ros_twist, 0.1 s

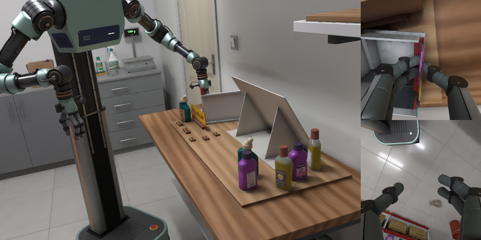R 233 -299 215, 0 0 -100, 100 0 0, 57, tips 0 -37 145, 12 36 146, -12 36 146. L 290 536 91, 9 0 -100, -66 74 -6, 0, tips 0 8 145, 12 -8 147, -12 -8 146. Base. Camera 1371 -968 667, -61 71 -34, 78 62 -10

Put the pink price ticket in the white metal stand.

right_twist: {linear: {x: 0.000, y: 0.000, z: 0.000}, angular: {x: 0.00, y: 0.00, z: 0.00}}
right_gripper: {position: 0.057}
right_thumb: {thumb_x: 0.000, thumb_y: 0.000, thumb_z: 0.000}
right_index: {index_x: 0.000, index_y: 0.000, index_z: 0.000}
right_middle: {middle_x: 0.000, middle_y: 0.000, middle_z: 0.000}
left_twist: {linear: {x: 0.003, y: -0.002, z: -0.004}, angular: {x: 0.00, y: 0.00, z: 0.00}}
left_gripper: {position: 0.001}
left_thumb: {thumb_x: 0.000, thumb_y: 0.000, thumb_z: 0.000}
left_index: {index_x: 0.000, index_y: 0.000, index_z: 0.000}
left_middle: {middle_x: 0.000, middle_y: 0.000, middle_z: 0.000}
cmd_vel: {linear: {x: 0.000, y: 0.000}, angular: {z: 0.00}}
